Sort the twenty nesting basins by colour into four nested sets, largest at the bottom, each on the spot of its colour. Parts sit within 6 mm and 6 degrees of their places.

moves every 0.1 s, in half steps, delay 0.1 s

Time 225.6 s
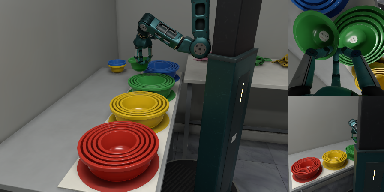C524 R498583546496598518521518404006t500482652i507504650m493504651e566553508

R553506408494496498500i495492496m507488494
R554516412496492498500i495492496m507488494
R542538437496490498500i495492496m506488494
R527558461496490498500i495492496m506488494
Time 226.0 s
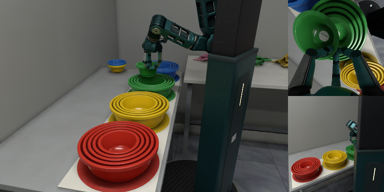C524 R509585527495599515524516404006t500482652i507504650m493504651e578549519

R513558480i495491496m506488494
R504548492t500512494i496494497m506493496
R500536498t500504498i499498499m502497499
R500524500t500499500i501500500m499500500
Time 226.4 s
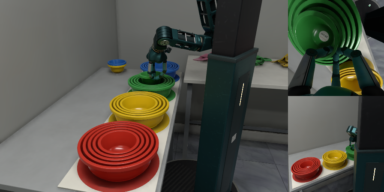C524 R512597523496599514528514405006t500482652i507504650m493504651e581548522

R500512500t500499500i501501500m499501500
R500504500t500499500i502501500m498501500
Rt500499500i502501500m498501500
Rt500495499i507504500m493504500
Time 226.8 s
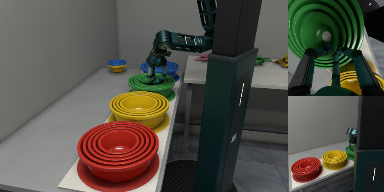C524 R512599523496599514528514405010t500479653i509505650m491505651e581548522

Ri509505501m491505500
Rt500498500i508505502m492505501
Rt500501500
Rt500503500
